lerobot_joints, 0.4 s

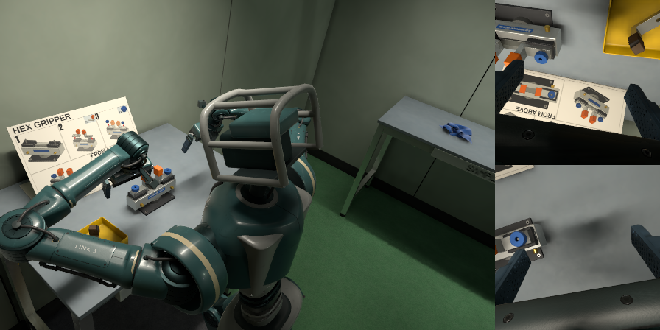R joints 104 67 -89 122 -99 88 63, 450 -283 198, 42 -5 -91, -13 -99 0, 110. L joints 100 35 -78 120 -95 90 -105, 419 62 219, 36 -17 -92, 21 97 -10, 110. Torso joints 384. Base. Camera -244 567 916, 39 -71 -58, -80 -57 16
{"right_j1.pos": 104.4, "right_j2.pos": 67.2, "right_j3.pos": -88.6, "right_j4.pos": 122.4, "right_j5.pos": -99.4, "right_j6.pos": 87.8, "right_j7.pos": 62.7, "right_grip.pos": 100, "left_j1.pos": 99.5, "left_j2.pos": 34.8, "left_j3.pos": -78.1, "left_j4.pos": 119.9, "left_j5.pos": -95.0, "left_j6.pos": 89.5, "left_j7.pos": -105.4, "left_grip.pos": 100, "t1.pos": 384.0, "forward.pos": 0.0, "left.pos": 0.0, "turn_left.pos": 0.0}

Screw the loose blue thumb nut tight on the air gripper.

{"right_j1.pos": 104.4, "right_j2.pos": 67.2, "right_j3.pos": -88.7, "right_j4.pos": 122.4, "right_j5.pos": -99.4, "right_j6.pos": 87.8, "right_j7.pos": 62.7, "right_grip.pos": 100, "left_j1.pos": 99.9, "left_j2.pos": 36.8, "left_j3.pos": -77.2, "left_j4.pos": 122.8, "left_j5.pos": -95.3, "left_j6.pos": 89.7, "left_j7.pos": -102.4, "left_grip.pos": 100, "t1.pos": 384.0, "forward.pos": -0.1, "left.pos": 0.0, "turn_left.pos": 0.0}
